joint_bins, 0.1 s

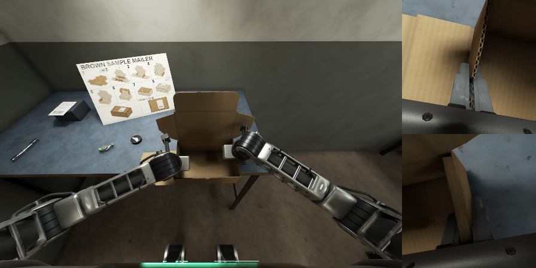R joints 25 31 -50 114 21 -89 53, 423 -134 29, 40 1 -92, 2 -100 0, 9. L joints 24 29 -61 119 5 -89 66, 397 95 29, 54 1 -84, 2 -100 0, 2. Torso joints 448. Base. Head 0 49. Camera 117 0 519, 66 0 -75, 0 -100 0

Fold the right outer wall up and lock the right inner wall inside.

127 128 128 127 128 130 128 20 128 128 128 128 128 128 128 0 128 128 128 128 128 128
